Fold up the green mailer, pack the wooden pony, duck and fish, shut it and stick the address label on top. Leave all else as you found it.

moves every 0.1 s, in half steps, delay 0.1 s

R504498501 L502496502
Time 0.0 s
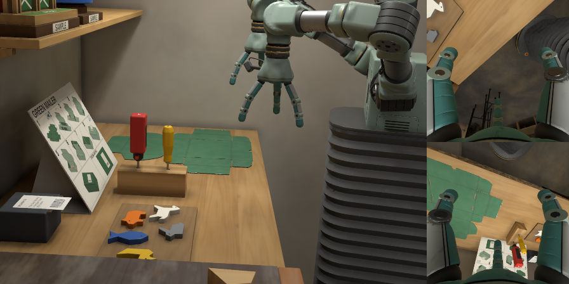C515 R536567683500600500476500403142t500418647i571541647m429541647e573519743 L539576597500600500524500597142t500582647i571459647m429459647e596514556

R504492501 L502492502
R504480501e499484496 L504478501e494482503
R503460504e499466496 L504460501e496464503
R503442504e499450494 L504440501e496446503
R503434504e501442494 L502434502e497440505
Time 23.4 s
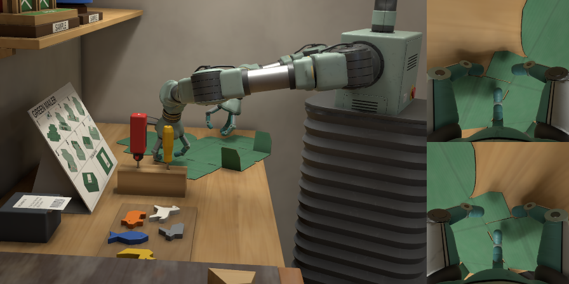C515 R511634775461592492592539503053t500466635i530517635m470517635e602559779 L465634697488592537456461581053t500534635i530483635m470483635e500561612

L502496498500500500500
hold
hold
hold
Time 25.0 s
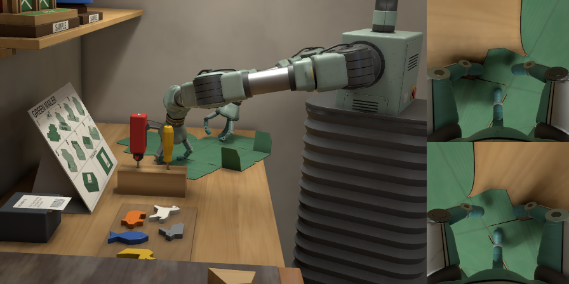C515 R509639771461592493592539502054t500466635i531518635m471517635e600562777 L468639701487592537456461581054t500534635i531482635m471483635e501564616

R500468492495498505500i497498500 L506468501507502497500
R500462490493498505500i496498499 L509464504509504496500i496502499
R498458488491496506500i495497499 L510460508509504496500
R495456483489496506500i494497498 L512460512509504494500i494503498
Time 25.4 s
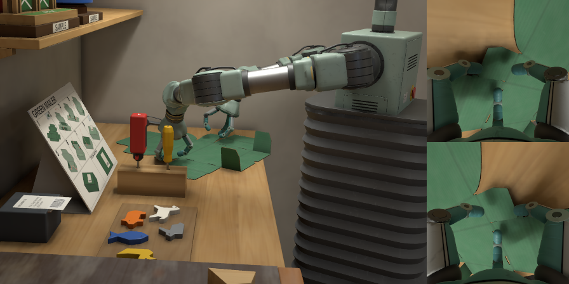C515 R509634771460591490591541502055t500466635i533519636m470517635e601560778 L468634701489591540456459580055t500534635i533481636m470483635e500562614

R490458478489496506500i493496498 L516458517511504494500
R488460472489496506500 L519460523511504494500i492504498
R485462466489496506500i492495498 L522462530511504494500i491505498
R480466459489494506500i491494498 L525466536511504492500i491505498
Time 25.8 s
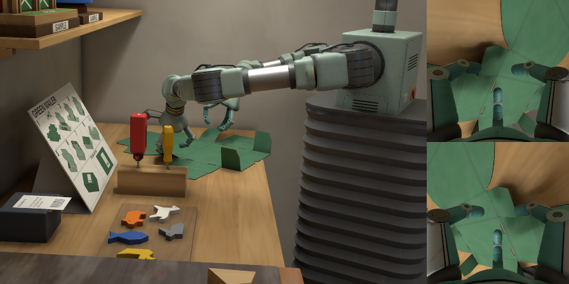C515 R508627769457589484590544502055t500466635i533519636m470517635e602558779 L470627703492589545457456579056t500534635i534481636m470483635e500560612

R476474452487494507500 L531474543513506491500i491505498
R473484446485494507500 L534486550515506491500i492503499
R468500439 L537502556i495500501
R467514435493498503500i500504503 L540514561i499496503
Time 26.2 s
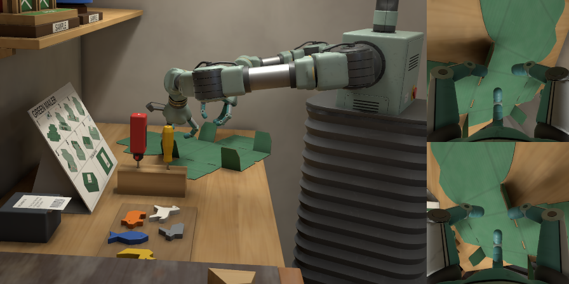C515 R504621762454586478588547501047t500466635i524511631m470517635e600557779 L474621710496586551457453577048t500534635i525489631m470483635e500559615

R469528435i504506505 L540528559i503493505
R472540442i507509506 L537540552502500498500i506491506
R474540452i506505503 L529540545i505495503
R482542461i505504502 L525544534i505496502
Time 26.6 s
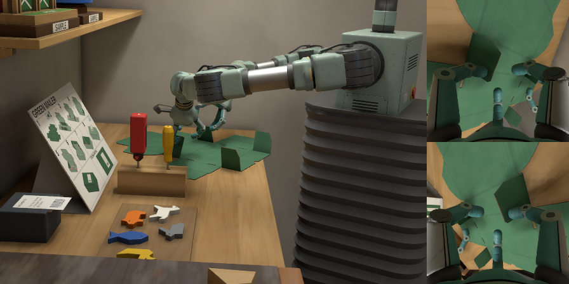C515 R498625751454585474588548501049t500466635i525516635m470517635e595561775 L480625720499585553457452577049t500534635i525484635m470483635e502563623

R488542468i504503501 L519542527i505497501
R492534477i503502500 L516536517500500500500i504498500
R498504492i502501500 L505504503i503499500
R507468507i502500500 L498468488i502500500
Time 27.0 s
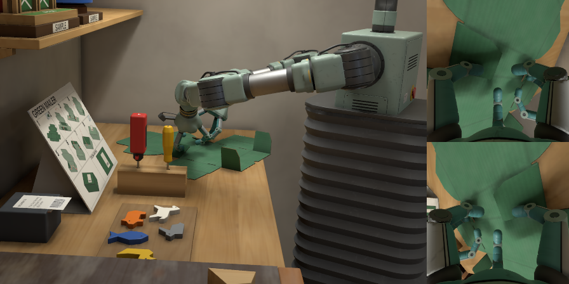C515 R495632746453585474587548501053t500466635i530519636m470517635e591565771 L483633726499585553457452576053t500534635i529481636m470483635e505568628

R516438521i501500500 L489438474
R522424528i501499499 L485424466i501501500
R523422532 L483420463i500501499
R525426534502500498500i499499499 L484426458498500498500i499502499
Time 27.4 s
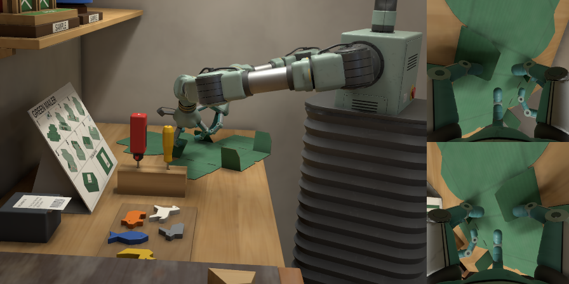C515 R497626749453585475587549500054t500466635i531519636m470517635e593561774 L481626723499585553457452576054t500534635i531481636m470483635e503563625

R550446547503500485500i498499500 L485448432487500494500
R579474562505502473500 L485474399476498490500i499501500
R606510573504504467500 L489508372469498488500
R618536575504504467500 L495536358467496488500
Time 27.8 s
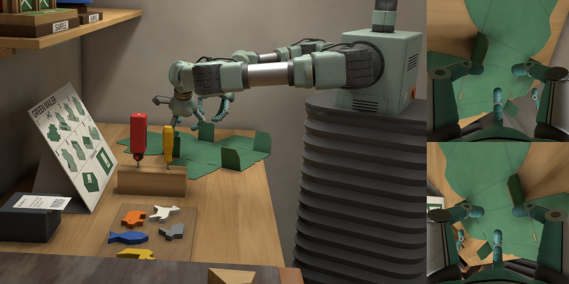C515 R504616757459588476590543501052t500466635i530517635m470517635e598553778 L478617713501588548456457579053t500534635i530483635m470483635e500555617

R625556576504504469500e550496525 L498556354469496488500
R624564572504502471500 L500564355471498489500
R619564569505502473500 L500564362474498491500
R610558562505502475500 L502560373476498492500
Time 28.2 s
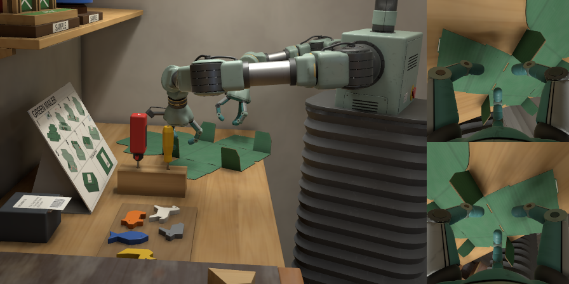C515 R525625770475595479597525499052t500466635i529517635m470517635e609552783 L477625688506595531452475584053t500534635i530483635m470483635e499554605

R587544550506502478500 L501546398480498494500
R564530536505502485500 L500530425485498495500
R536516519502500491500 L502516457
R518506509
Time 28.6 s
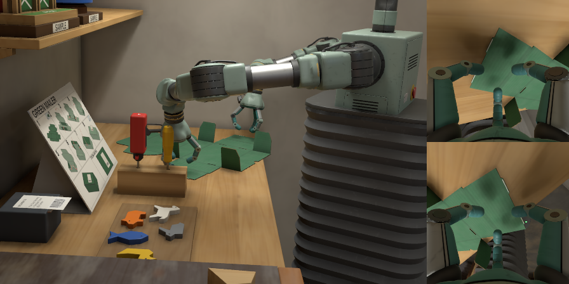C515 R541633779487598482599513499052t500466635i529517635m470517635e616553786 L477634669510598520450487586053t500534635i530483635m470483635e499556596

R506500501500500498500 L503500493
hold
R502496498
hold
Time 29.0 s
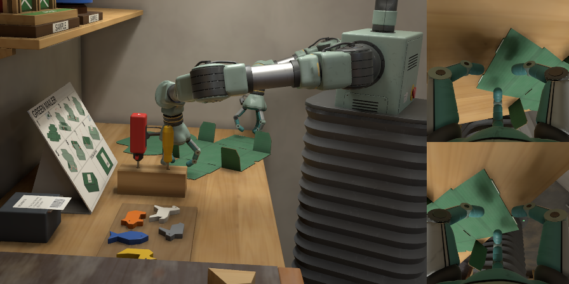C515 R543635781489598482599511499052t500466635i529517635m470517635e616553786 L477635667510598518450489586053t500534635i530483635m470483635e499556594

hold
hold
R502496500
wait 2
R500512498 L500512500
R497526496 L500526502
R497530493 L503530506
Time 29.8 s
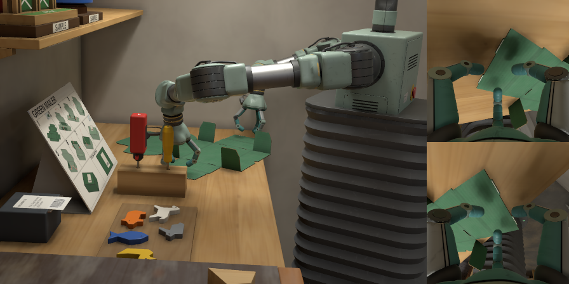C515 R543635781489598482599511499052t500466635i529517635m470517635e616553786 L477635667510598518450489586053t500534635i530483635m470483635e499556595

R496522489 L506522509
R493510485 L508510511500500500500
R493502483 L511504512e498498521
R493498483 L512500512e498498521
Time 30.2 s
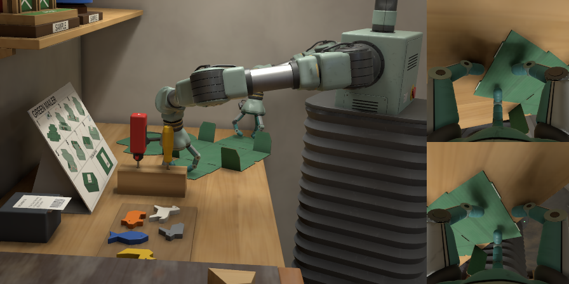C515 R542639780489598482599510499052t500466635i529517635m470517635e614556785 L477640668510598518450490586053t500534635i530483635m470483635e500558597

R495498485 L511498512
R496492489 L508492509
R498486492 L505486503
R501478494496500503500 L504480501504500497500i499500500
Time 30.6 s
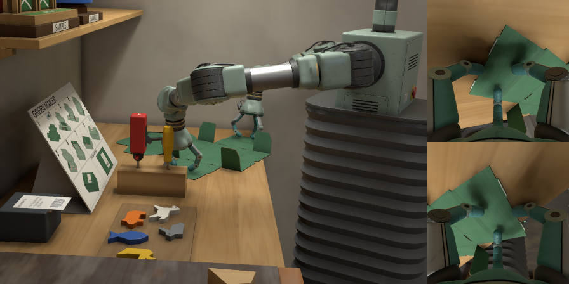C515 R541639777489598482599510499053t500466635i530518635m470517635e613556784 L478639670510598518450490586053t500534635i531483635m470483635e499558599

R501474496494500503500i498498499 L504474501507500497500
R499466494491500506500 L505468503509500494500i497501499
R498460490489500506500 L507460507511500494500
R493454485489500506500i496497498 L509454513511500494500i496502499
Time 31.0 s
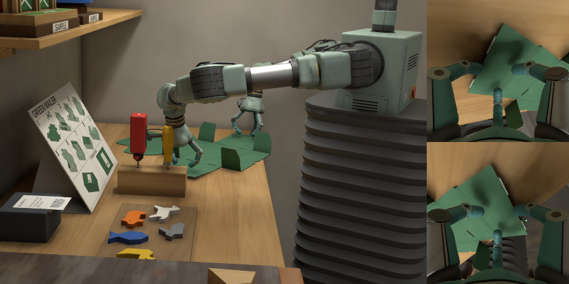C515 R540636777488597479599512498054t500466635i532518636m470517635e615554785 L479636671512597520449488585055t500534635i532481636m470483635e499556597

R492452479489500506500 L514452518511500494500i494503499
R486450470491500506500i493496498 L517450525509500494500i493504498
R483452463493500505500 L523450532509500496500i491506498
R477458458493500503500i490494498 L526458538507502497500i489507497
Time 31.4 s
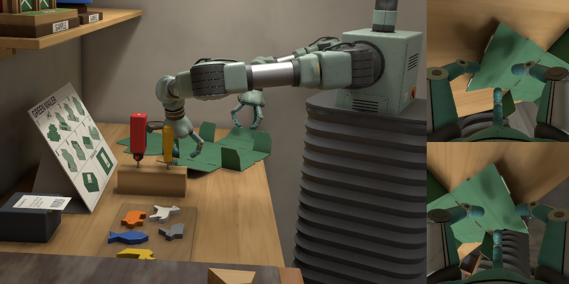C515 R539628775485595474599515497056t500466635i535520636m470517635e616552786 L480628673515595526449485585057t500534635i535479637m470483635e499554595

R480466461i489494497 L523466536507502497500i489507497
R498476488494498501500i489494498 L508476509i489507497
R517488525 L489490474i491505498
R533512557498500502500i500500501 L468514441i500500501
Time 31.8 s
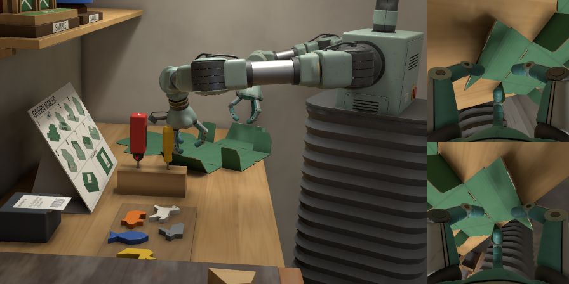C515 R536622769483594471599516497050t500466635i527515633m470517635e615550786 L483622678517594529449483584050t500534635i527485634m470483635e499552597

R541532563i504502502 L467532435500498498500t500501502i507496505m498499503
R533536546i505503502 L485530462495488497500
R520524529 L506514499489476496500
R508512511 L526496532485466495500t500503504i505497504m498499504
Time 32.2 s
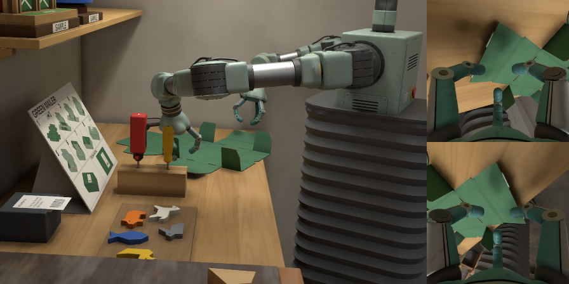C515 R542626779483594470598517497051t500466635i527516635m470517635e620552787 L478626669517594529447484583054t500535637i529483637m469482638e500554591

R505508505 L538488550483462495500t500502503m498499503
R504506501 L546486558483458495500t500505505i505497505m496498505
R504506501 L549486562483458495500t500503502i502499502m498499502
R504506499 L549488564483458497500t500506505i504498505m496498505
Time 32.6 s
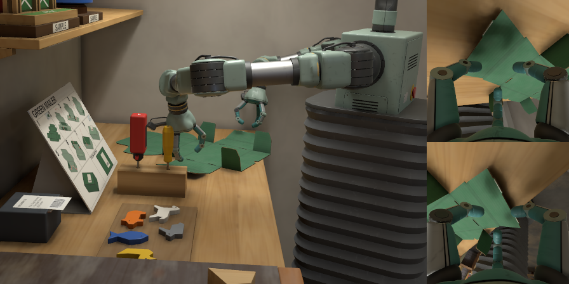C515 R543628781483594470598517497052t500466635i529517635m470517635e620553787 L483625676515596524430493571063t500538641i535480642m466480642e499552597

R504506499 L547492566483458497500t500503502i501499502m498499502
R502506500 L546496567484456499500t500506503i504498503m495497503
R502504500 L542500567484456499500m497498501
R502504500 L540504568484456501500t500506501i505497501m495497501
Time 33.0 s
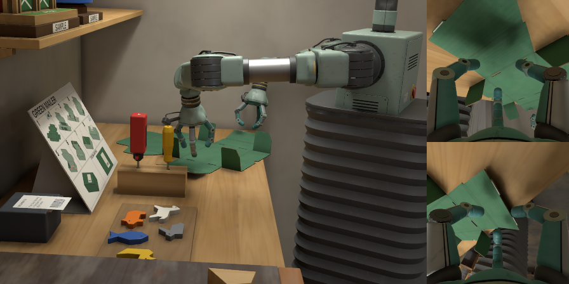C515 R543630781483594470598517497052t500466635i529517635m470517635e620554787 L491624687511598517415501552072t500544645i538478645m462478646e499551610

R502504500 L535508566484456503500t500502500i502499500m498499500
R502506498 L533514567485456505500t500505500i505497500m495497500
R502506498 L533520567485456505500m497498500
R502506498 L533528565487458505500t500506500i505497500m495497500
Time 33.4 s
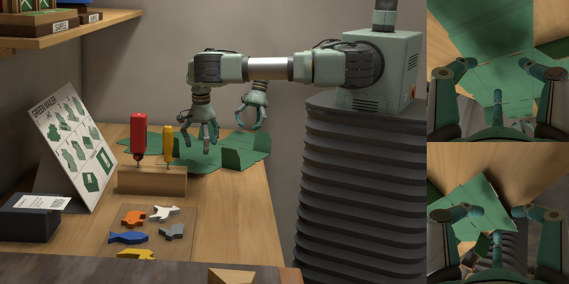C515 R543631781483594470598517497052t500466635i529517635m470517635e620554787 L497626699506599510404503528083t500549646i542475646m457475646e501551624

R502504500 L530530559487462507500t500503500
R504502497 L523528546491470506500t500503500i503498500m497498500
R504500497 L518520531495480505500i502499500
L511512514496488503500
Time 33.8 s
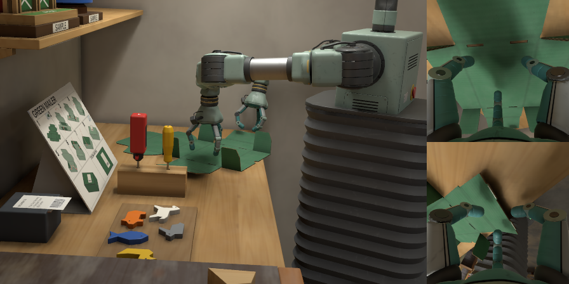C515 R543632782483594470598517497052t500466635i529517635m470517635e620555787 L501631710502600503400502506093t500554646i547473646m453473647e506554639

hold
L502500500500498500500
hold
hold
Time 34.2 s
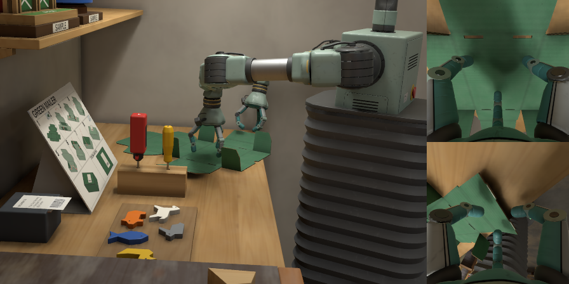C515 R543633782483594470598517497052t500466635i529517635m470517635e620555787 L503633712501600501400501500095t500555646i548472646m452472647e507555643

hold
R499516496 L502514498
R497532494 L502528498
R493534487 L501536496
R490522478 L501532496
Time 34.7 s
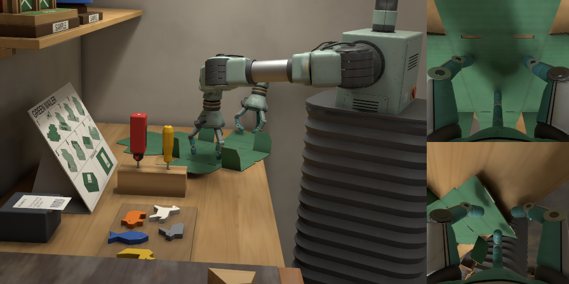C515 R543636781483594470598517497052t500466635i529517635m470517635e620557786 L503636712501600501400501500095t500555646i548472646m452472647e508557643

R483508465 L501524496
R477500456 L501522496
R475492454496500501500 L501522496
R476484460493500503500 Li499500502
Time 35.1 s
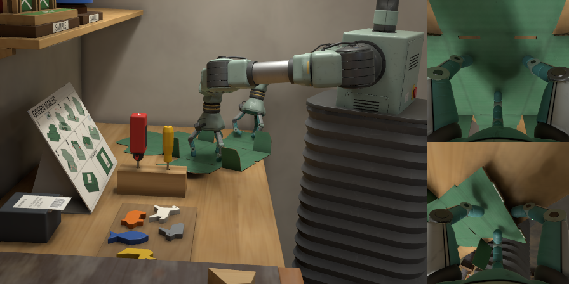C515 R540638776482594470598517497052t500466635i529517635m470517635e617559785 L503638712501600501400501500096t500556646i549472645m452472646e509559644

R482468469487500507500 Lt500500501
R485448474483500509500
R487432476483500509500 Li498501502m499500501
R484422470483500509500
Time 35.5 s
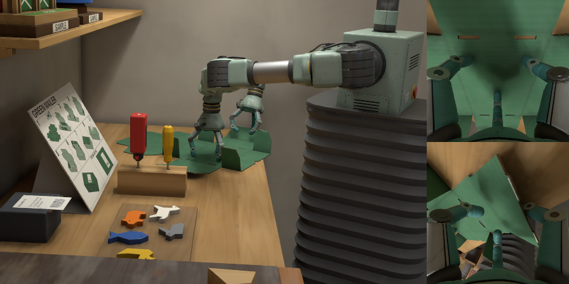C515 R537632771479591463598521496052t500466635i530517636m470517635e616558785 L503638712501600500400501500096t500555647i549472646m452472646e509559645

R478420461487500509500i500500499
R472420448491500506500
R465426435i499499499 Lt500501500
R459434426i498498499e462468491 Li497501502m498501500
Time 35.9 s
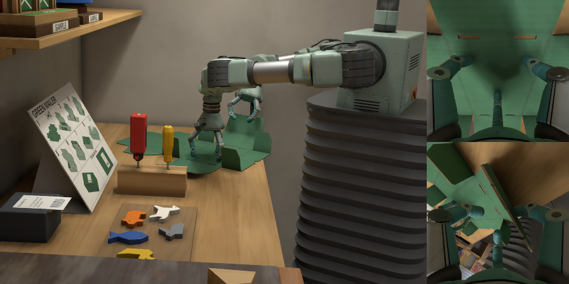C515 R533619764475587457597525494054t500466635i531518635m470517635e617555786 L503638712501600501400501500096t500555647i549472646m452472647e509559645

R453450417i497498499
R450462412504500497500
R447480406506500497500i497499500
R445492405507500495500
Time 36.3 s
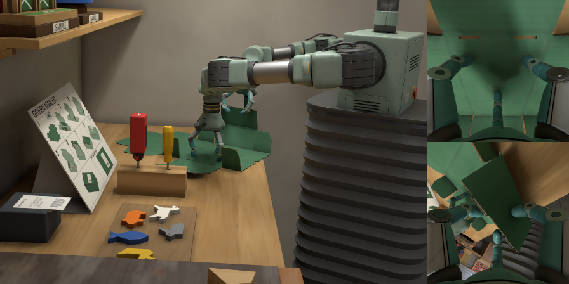C515 R526611751475587458597525494052t500466635i530517634m470517635e610550784 L503638712501600500400501500096t500556647i549472646m452472646e509559645

R447508406506500497500 Li497501502m498500501
R454514419
R481502463i500500501
R509482515500500500500 Lt500501501i497501502
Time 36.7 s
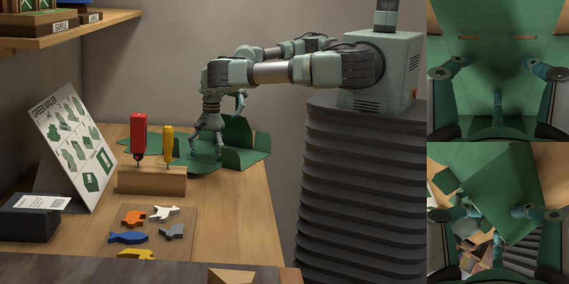C515 R517612736477589461597523495051t500466635i528517634m470517635e598549779 L503637712501600500400501500096t500556647i549472647m452472647e509559645

R534468559i500500501 L503512495
R547468583500500500500 L503498495t500502500m497501500
R553478594504500497500 L501482496i497501501
R555488593507500497500i500499500 L501468496i498500500m499500500
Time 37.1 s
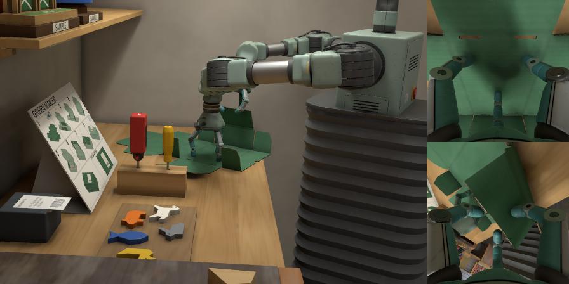C515 R522608745477589461597523495052t500466635i529517635m470517635e603547781 L503637712501600500400501500096t500557647i548472648m450473647e509558645

R556492587511500494500i501500500 L501466496t500494500i495503499m507503500
R552490578513502491500t500498503i503501503m498502503 L502474491504502501500t500488499i488507498m515507499
R537482552514514487500 L496474480506512499500t500498500i501500499m502500500
R517474523515528481500i503502504m497502504 L490468467512524498500t500494500i494504499m507503499
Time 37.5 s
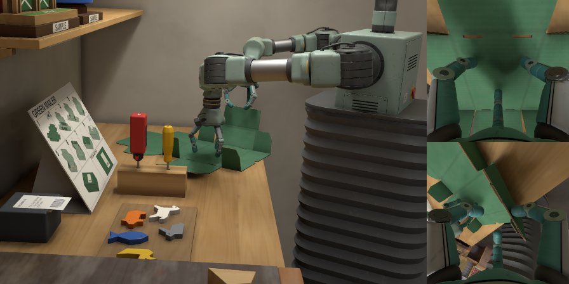C515 R531607761480592466598519495055t500465637i531517637m469518637e612544785 L503633712501600502400501501079t500549646i540477647m459477647e507556643

R499470496514538479500t500498503i503502503m497501503 L481462453514534497500t500502500i504498500m497498500
R488470480514544477500t500497503i502502503m498501503 L476464441516538497500t500498500i501500500m501500500
R482480471512546479500t500496505i503502505m497502505 L471468434516538497500i502499500m499499500
R477490464513546481500t500498502i502501503m498501503 L468472431516536497500t500496500i498501500m502501500
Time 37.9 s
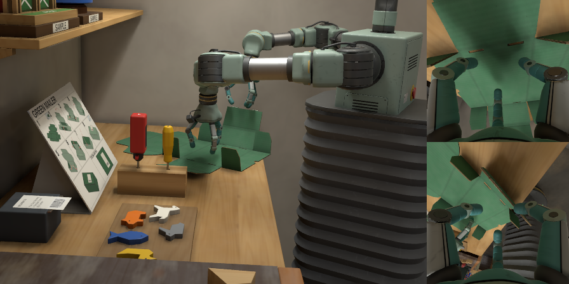C515 R531603762486596477596509475063t500462641i534520641m466520641e610538784 L499627705503600509402501520081t500549647i542476647m458476647e503553632

R476506458511544484500t500495505i504502505m496502505 L467478427514536499500t500494499i492505499m508505499
R470520453511542486500t500497503i502501502m498501502 L465482425514536499500t500497500i497502500m503502500
R469536447510542488500t500494503i504502502m496502502 L460488422512536500500t500494499i494504499m507504499
R467552443510542488500 L456490421512536500500t500486497i485509496m515509496
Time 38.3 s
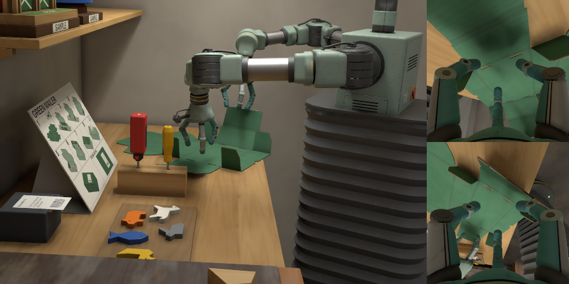C515 R526604755490599487587502451072t500457646i538522646m462522646e602536780 L493624693507598516409500541070t500544646i537479646m463479646e499551616

R468566441508540488500t500494501i505503501m495503501 L454496421513536502500t500497499i497501500m502501500
R468576439508540490500t500497500i503502500m497502500 L452502422515538501500t500493498i491505497m509505497
R472582442506540491500t500495500i505503500m495503500e434544452 L453510424515542503500t500504498i505497497m494496497
R475582444507540493500i503502500m497502500 L455518425515546503500t500501495i504498495m496498495
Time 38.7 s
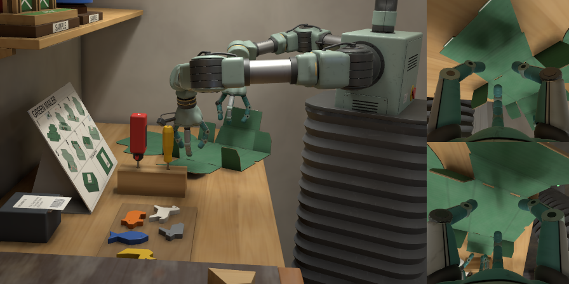C515 R521616745495600493573499432082t500451647i543525647m457525646e590541774 L485624680511597522420495559050t500535644i528484644m472484644e498551602

R481576453505540495500t500495500i504503500m496503500 L458530433517548505500t500502495i504498495m496497495
R488568460505536495500t500496500i503502500m497502500 L464540440517548505500t500498494i500500494m500500494
R492552471503528495500t500497500i503502500m497502500 L473538456515542505500i498501495m502501495
R496536480504520497500t500498500i502501500m498501500 L484530469511532504500t500498497
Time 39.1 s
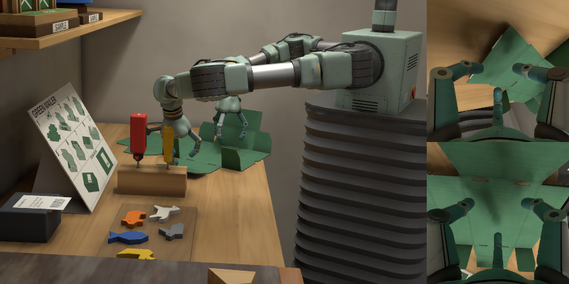C515 R517629738498600497556499417093t500445647i547527647m453527646e581548766 L478629669516595528439487578055t500536637i530483637m469482637e500554592

R500518490502512500500 L493518483t500496501i494503498m506504498
L498506492503508504500t500492499i488507495m512507495
Lt500500499i501499500m499500500
L504498501m495497501
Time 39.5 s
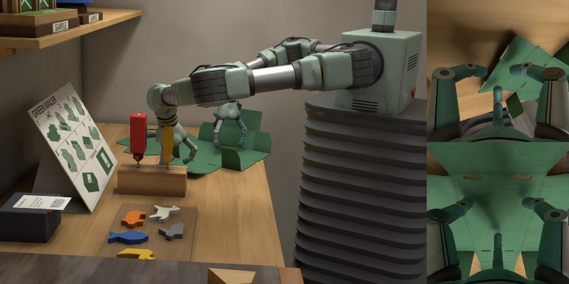C515 R516633736499600499550499413095t500444647i548528647m452528647e579552764 L476633666517594530448483584038t500530636i522487633m477487633e500557589

L504498501
Lt500502500
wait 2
R504498501 L507496503
R505498503
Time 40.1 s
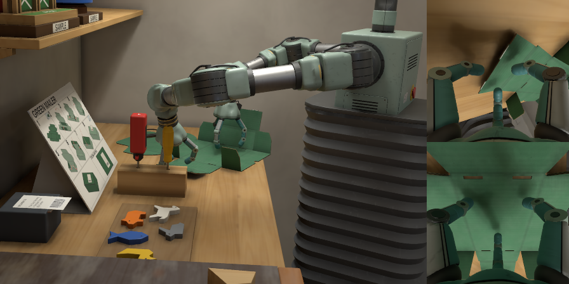C515 R516633736499600499550499413095t500444647i548528647m452528647e579552764 L476633666517594530448483584052t500534635i529483635m471483635e500557589

hold
hold
hold
R504514499 L504516501
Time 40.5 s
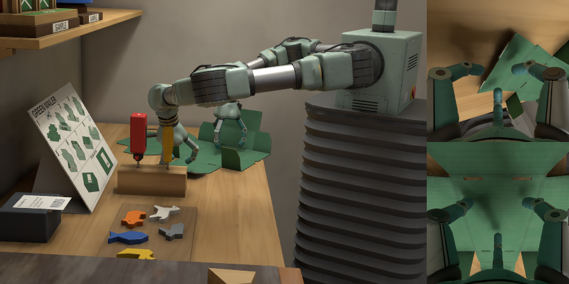C515 R517633736499600499550499413095t500444647i548528647m452528647e579552764 L476633666517594530448483584052t500534635i529483635m471483635e500557589

R504530501 L507532503
R504538501 L512534512
R502534502 L516522521
R502524500 L521508533
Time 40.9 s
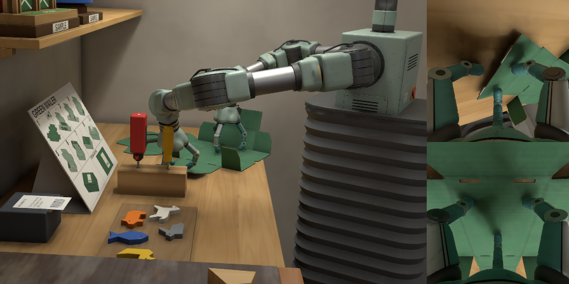C515 R517637736499600498550499413096t500444647i549528646m452528647e579554763 L477638667517594530448483584052t500534635i529483635m471483635e501560591

R504522499 L526500542
L527494544504500497500
R504522501 L523486542507500495500
Ri498500501 L519468533513500491500
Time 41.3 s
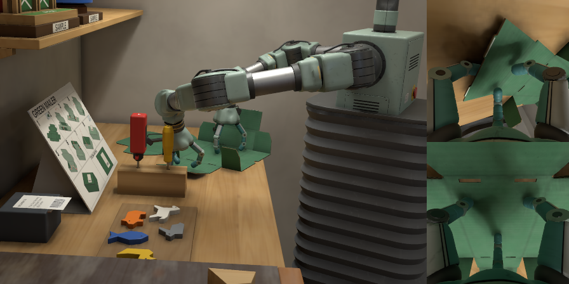C515 R517638736500600499550499413096t500444647i550528646m452528646e578555762 L481638674517594531448482584052t500534635i529483635m471483635e500561595

Ri498499502 L513448526517500491500
L512432522517500491500
L516422528517500491500i500501500
Ri497499502 L522420541513500493500
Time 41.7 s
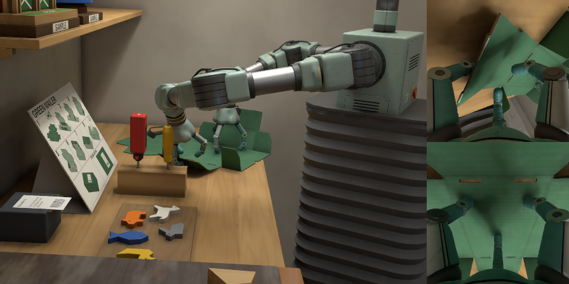C515 R516638736500600499550499413096t500444647i550528646m452528646e578555762 L484629678522589539447478582053t500534635i530482635m471483635e500560594

Rm499499501 L530420551509500494500i499501500
L537426564
L543436573i498502500
Ri496499502 L547448583498500500500
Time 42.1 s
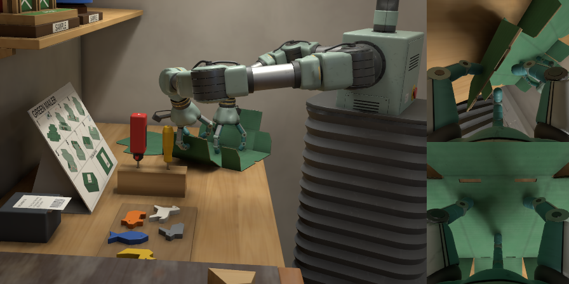C515 R516638736500600499550499413096t500444647i550528646m452528646e578555762 L489617687525587543446475581053t500534635i531482635m471483635e499556595

L552462588496500503500i497502500
L555480593493500503500
L555496595493500503500
L553510594494500503500i499501500
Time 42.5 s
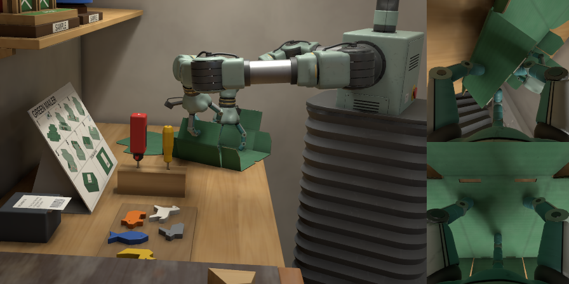C515 R516637736500600499550499413096t500444647i549528646m452528647e578555762 L497611701524588541447476581051t500534635i529484635m471483635e498552607

Ri496498502 L546514581
Ri495498502 L521500535
R506520499 L491482485i501500500
R506510499m499499500 L466468439
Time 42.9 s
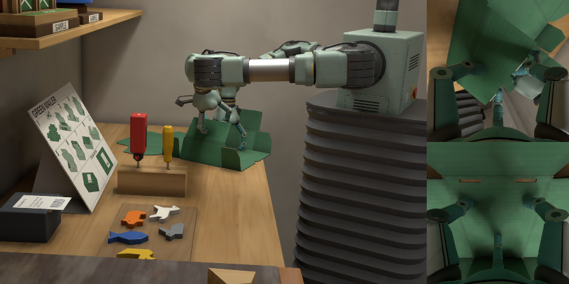C515 R516637736500600499550499413096t500444647i549529646m452528647e578555762 L503612712523589539447478582052t500534635i529484635m470483635e500552620

R506496499 L453468415500500500500i500499500e490472429
R504480499 L449478406496500503500i500499500
R504466499 L449486404493500503500
R504466499i499500500m500501500 L453492407489500506500
